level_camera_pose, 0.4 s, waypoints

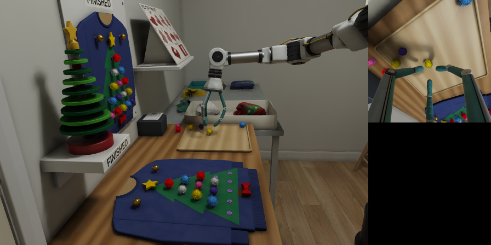R 90 396 1125, -16 97 -21, 36 -14 -92, 39, tips 0 -26 200, 22 13 199, -22 13 199. Base. Camera 1281, -2 32 95, 100 6 0
R523599531484597479536486408039t500500500i500500500m500500500 B500500500

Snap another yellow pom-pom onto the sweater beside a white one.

R523605534484597480536487408039t500501499m501499500
